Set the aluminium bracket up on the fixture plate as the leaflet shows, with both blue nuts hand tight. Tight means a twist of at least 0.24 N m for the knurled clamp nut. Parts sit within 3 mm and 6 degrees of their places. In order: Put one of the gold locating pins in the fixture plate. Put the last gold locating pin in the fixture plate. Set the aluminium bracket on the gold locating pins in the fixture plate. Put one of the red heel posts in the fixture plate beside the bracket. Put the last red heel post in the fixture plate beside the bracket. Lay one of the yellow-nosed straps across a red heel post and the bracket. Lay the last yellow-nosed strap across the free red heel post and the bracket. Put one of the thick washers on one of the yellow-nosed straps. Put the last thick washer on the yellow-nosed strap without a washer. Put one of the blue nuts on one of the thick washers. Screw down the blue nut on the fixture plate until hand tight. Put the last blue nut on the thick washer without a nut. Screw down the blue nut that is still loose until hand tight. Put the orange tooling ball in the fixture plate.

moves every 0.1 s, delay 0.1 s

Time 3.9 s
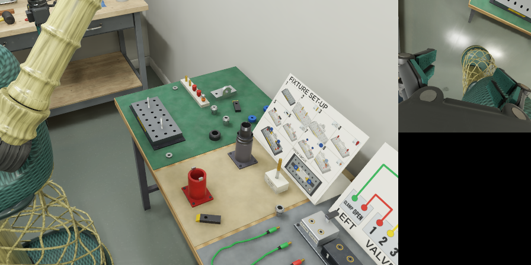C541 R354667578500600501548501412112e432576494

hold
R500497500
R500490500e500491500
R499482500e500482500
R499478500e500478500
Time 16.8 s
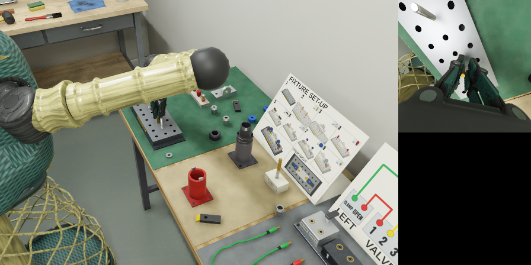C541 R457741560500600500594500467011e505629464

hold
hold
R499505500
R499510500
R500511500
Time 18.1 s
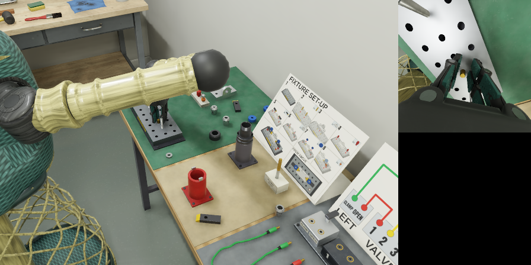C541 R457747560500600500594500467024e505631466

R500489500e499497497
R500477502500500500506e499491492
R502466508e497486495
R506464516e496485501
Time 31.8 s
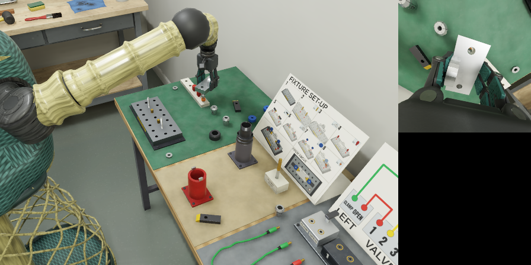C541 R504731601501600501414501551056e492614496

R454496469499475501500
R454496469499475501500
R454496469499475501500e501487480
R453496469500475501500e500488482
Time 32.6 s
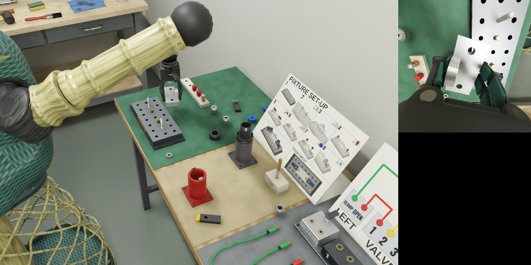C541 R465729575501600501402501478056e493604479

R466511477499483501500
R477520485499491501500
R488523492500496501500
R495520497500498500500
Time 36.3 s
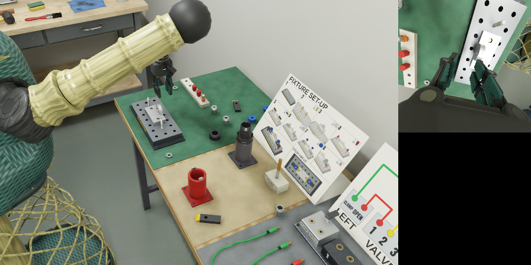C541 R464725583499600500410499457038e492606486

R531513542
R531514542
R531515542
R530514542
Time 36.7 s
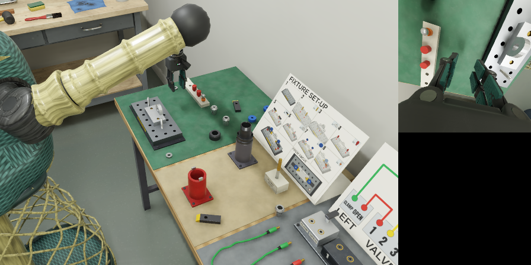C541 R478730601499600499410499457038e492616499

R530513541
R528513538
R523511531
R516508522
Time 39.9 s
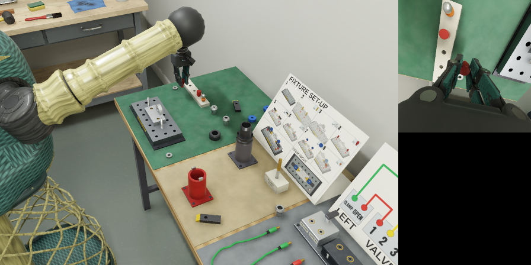C541 R475733612501600501410501457019e488618508

R452494474
R452493475
R451493475
R452494475
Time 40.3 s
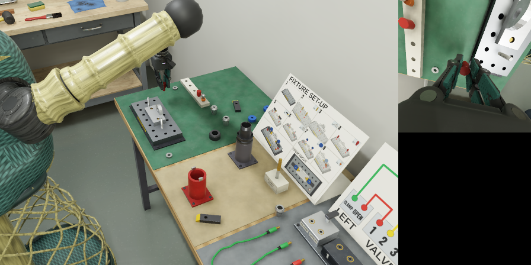C541 R454731601500600500410500457019e486609505

R454498477
R466508483
R480517490
R492521496
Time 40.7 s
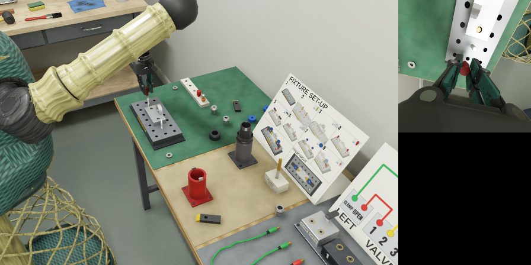C541 R439734593500600500410500457019e484606507

R498519499
R499511499
hold
hold
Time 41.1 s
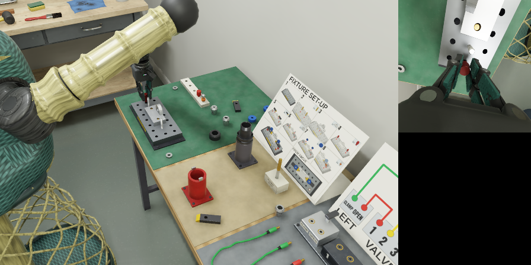C541 R438739593500600500410500457019e484609509

hold
R500501501
R500503501
R500506500
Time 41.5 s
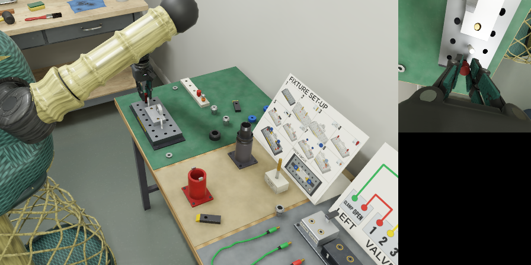C541 R439740593500600500410500457019e484609510

R500507500
R500505500
hold
hold
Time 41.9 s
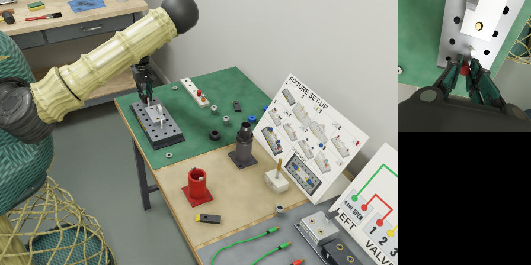C541 R439742593500600500410500457019e484610510

hold
R499506500
R499513500
R500511500
R500505500500500500514
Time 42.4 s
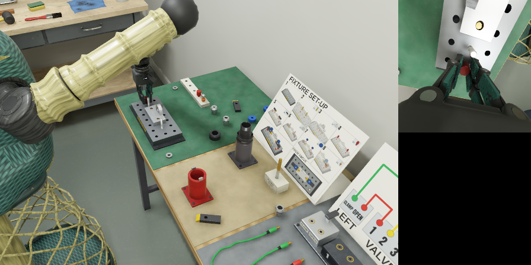C541 R439745593500600500410500457019e484612512

R500502500
hold
hold
hold
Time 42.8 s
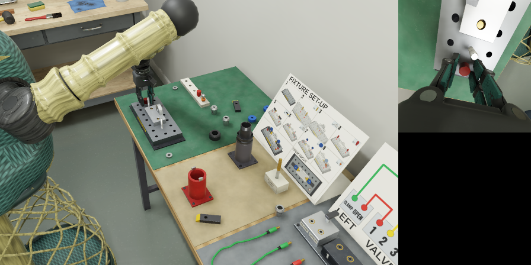C541 R439746593500600500410500457033e484613512

R499499500
hold
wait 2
R500488500e497490497
R501476500500500500505e497482491
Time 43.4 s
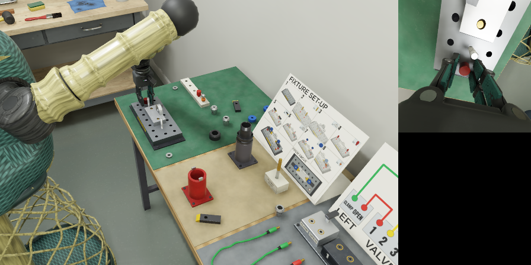C541 R439744593500600500410500457033e483611512

R507465502e501482484
R516462505e504486480
R531473510
R542489513
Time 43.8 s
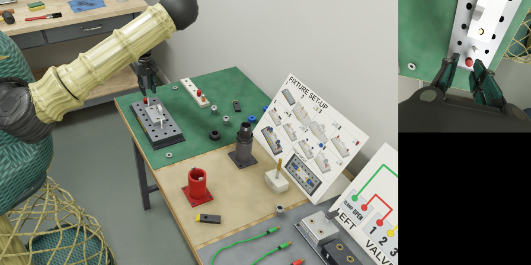C541 R446730595500600500410500457038e485605504

R548500514
R548506515
R548508514
R548508514
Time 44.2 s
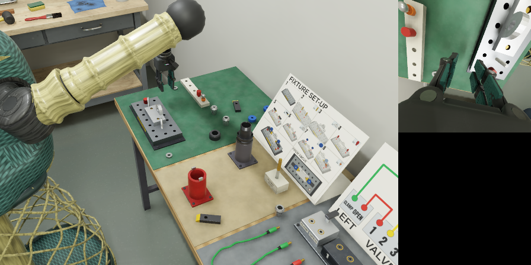C541 R467731601499600500410499457038e490613501

R548509515
R548509515
R546508514
R543507513
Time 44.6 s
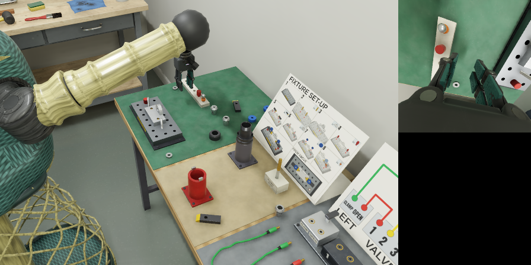C541 R486735607499600499410499457038e492619502

R534506510
R523505507
R511503504
hold
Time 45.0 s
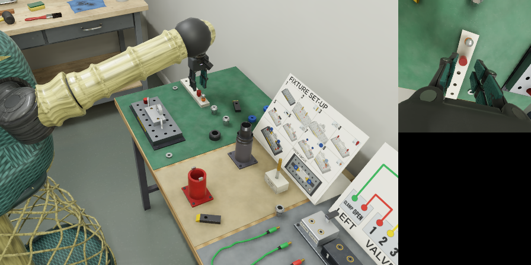C541 R499737611499600500410499457038e493627504

hold
hold
R500506500
R500513500
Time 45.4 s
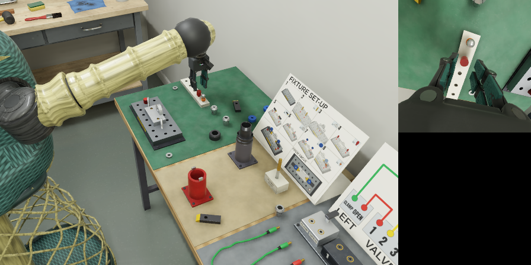C541 R499737611500600500410500457038e493626504

R500517500
R500516500
R500514500
R499512500
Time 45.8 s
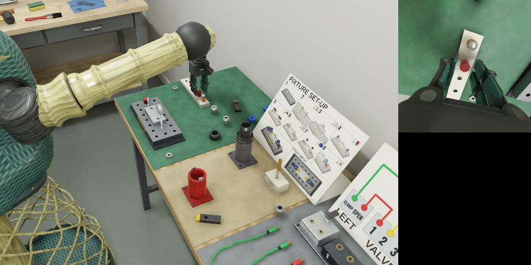C541 R500745611500600500410500457038e493631506

R499507500
hold
hold
R500499500500500500462
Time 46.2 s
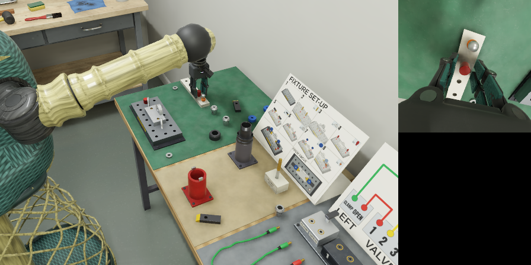C541 R499747610500600500410500457038e493632506

hold
hold
hold
hold
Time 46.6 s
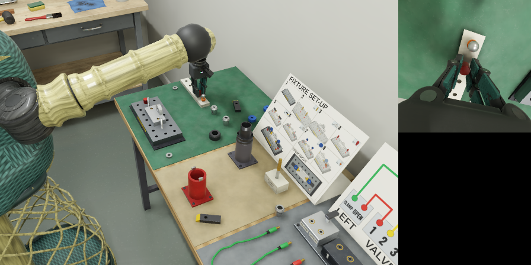C541 R500747611500600500410500457018e493632506

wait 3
R499492500
R499484500
R500476500
R500472498
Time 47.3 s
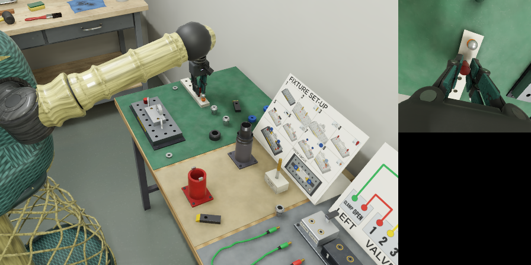C541 R500741611500600500410500457018e493629504

R500467487
R501466473e505474470
R501477458e508476460
R500492449
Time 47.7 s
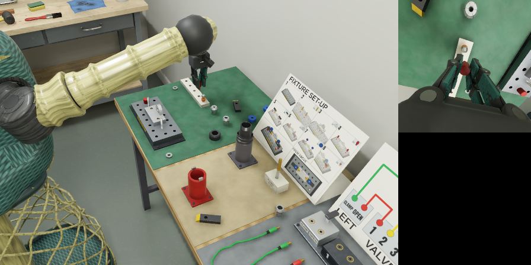C541 R500729600500600500410500457018e495619492

R497500446
R492501446
R486499447
R481499449
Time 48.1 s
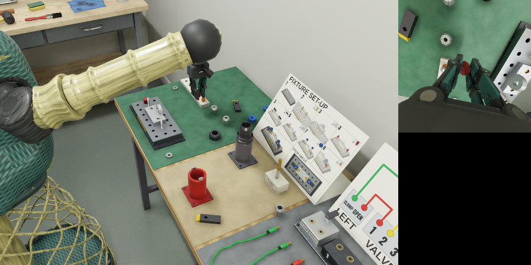C541 R497729576500600500410500457018e499614471

R476500451
R472500453
R468500455
R464500458
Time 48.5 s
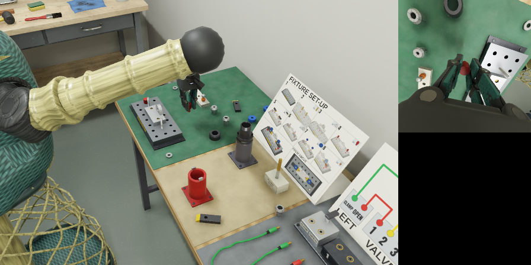C541 R485729556500600501410500457018e500611454

R460500463
R458501467
R464510473
R473518481
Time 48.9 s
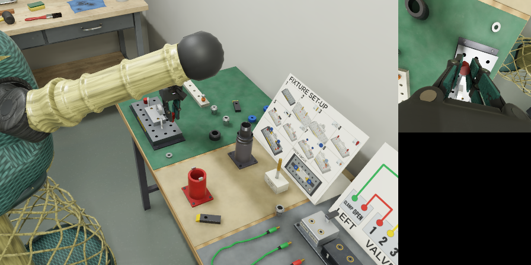C541 R468731541500600500410500457018e499609445

R484522490
R493520497500500500500
R498512499
hold
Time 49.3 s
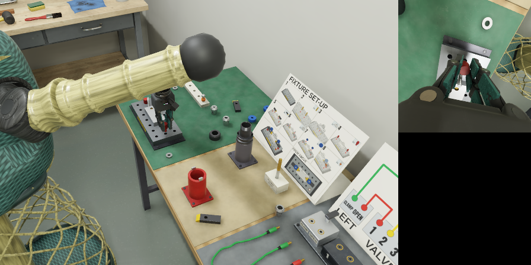C541 R464739539500600500410500457018e500612448

R500499500
hold
hold
hold
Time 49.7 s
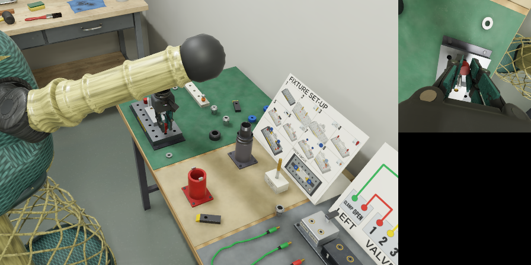C541 R464739539500600500410500457018e500612448

R500501500
R500503500
R500506500
R500508500
R499505500
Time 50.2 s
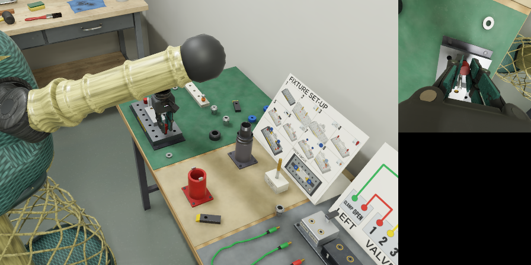C541 R465741539500600500410500457018e501613449

hold
hold
R500507500
R500513500
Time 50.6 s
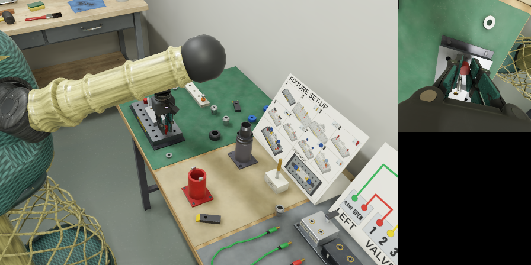C541 R464742539500600500410500457018e501614450

R500511501
R500505501500500500515
hold
hold
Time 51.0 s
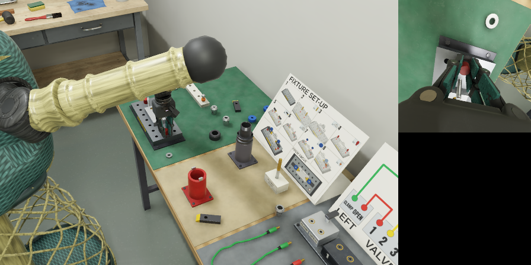C541 R465746539500600500410500457023e501615452

R499501500
R499500500
hold
hold
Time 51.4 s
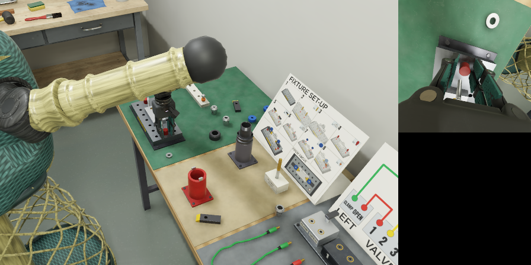C541 R465746539500600500410500457034e501615452

hold
R500493500
R500485500
R499478500
R499475500
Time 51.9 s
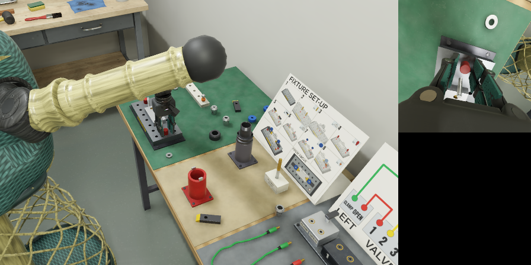C541 R465742539500600500410500457034e500612449

R499479500
R500485501
R500492500
hold
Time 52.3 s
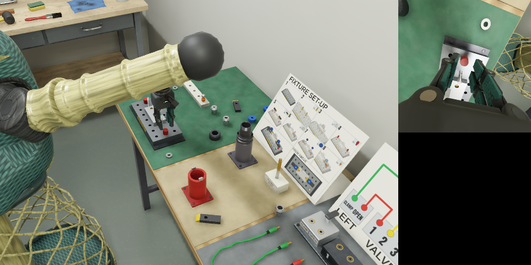C541 R464734539500600500410500457034e499609446

hold
hold
Re498496504
R500500501e492482513
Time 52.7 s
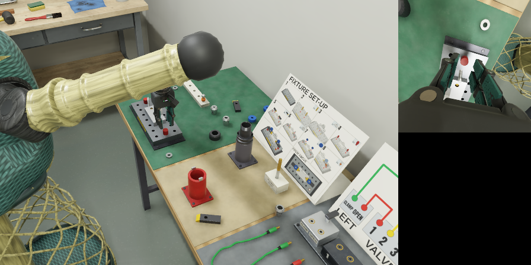C541 R465734539500600500410500457034e499608446

Re487471519
R499499501e484467522
Re483469522
Re482469524
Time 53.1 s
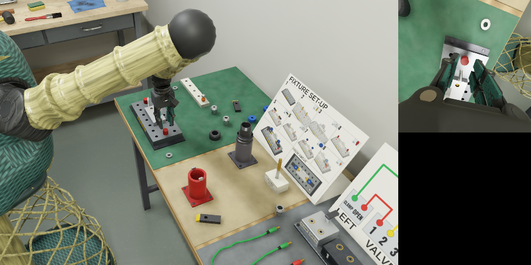C541 R464734539500600500410500457034e492595455

Re481470525
R500499500e479471526
Re478473527
Re477475527
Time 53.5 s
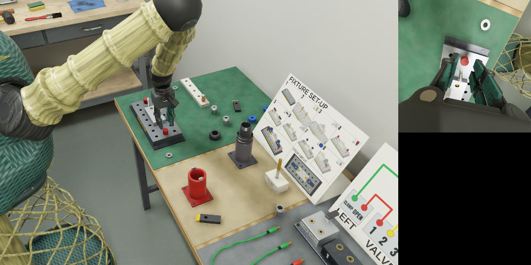C541 R465734539500600500410500457034e483583466

Re477477527
Re477479527
Re477481527
Re477483526
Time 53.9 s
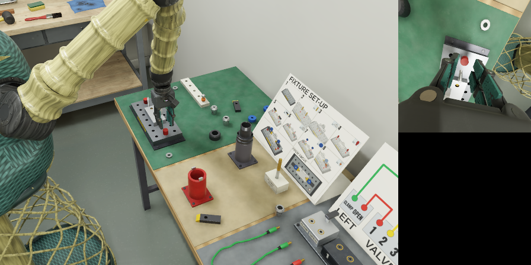C541 R464734539500600500410500457034e473573478

Re478485524
Re479487523
Re482490520
hold
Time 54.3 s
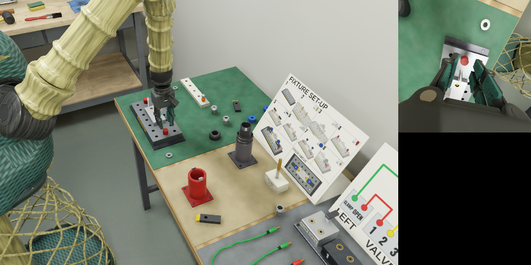C541 R465734539500600500410500457034e464568488

hold
hold
R510500493500506500500
R521499487500512500500e506500487
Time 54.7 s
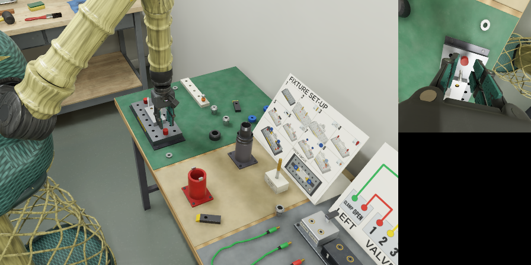C541 R466734538500600500408500460034e464568487

R533499480500517500500e509501479
R541499476500521500500
R544499474500523500500
R545499473500524499510e511504473
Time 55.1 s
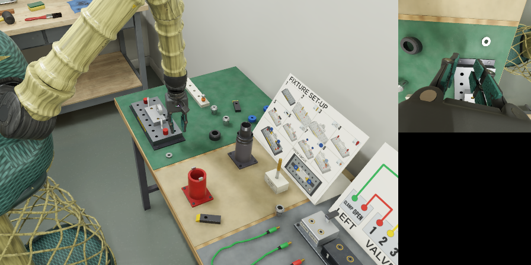C541 R483733528499600500401499489034e470569475

R544499471499524499500e508503477
R543498470499523499500e507503476
R541498469500523499500e507503476
R541499466500524499500e506503477
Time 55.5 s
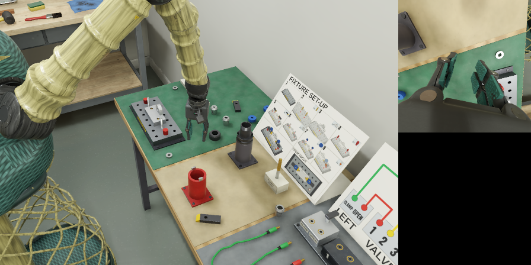C541 R502733515500600501403499525044e474571462

R539499464499523499500e505503478
R537498463499523500500e504503478
R532498460499523500500e502501479
R528498456499524499500
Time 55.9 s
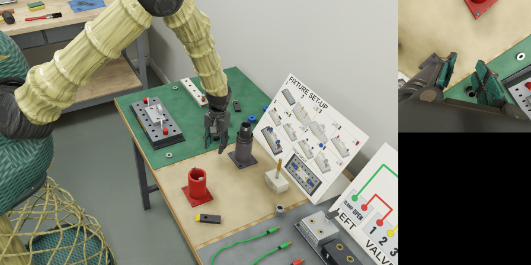C541 R518733498499600500418499557044e477573451

R522498453499524499500
R516500451499523499500
R507503450500523499500e497500473
R499507450499523499500e496500474
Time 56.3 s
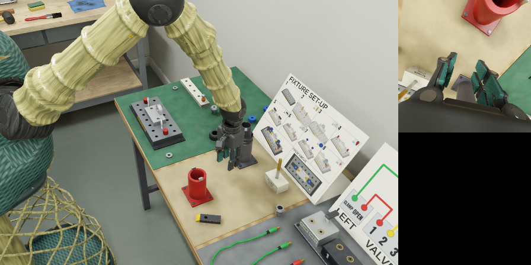C541 R526733476500600501443499582044e476573439

R491509450499523499500e495497484
R485509451499523500500e494495491
R478509454499524500500e494494493
R473509456499524500500e493495487
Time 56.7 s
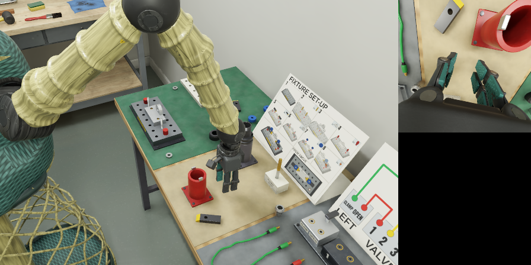C541 R520738455500600500476499597044e474571432

R470508458499523499500e493495488
R470508463499521500500e494495494
R475506471499517500500e496496498
R483504481499512500500
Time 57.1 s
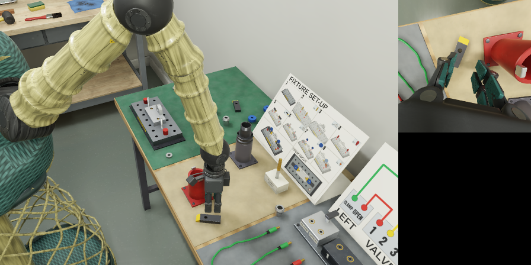C541 R508742438500600500507500600044e471570427

R491501490500506500500
hold
R499500500
hold
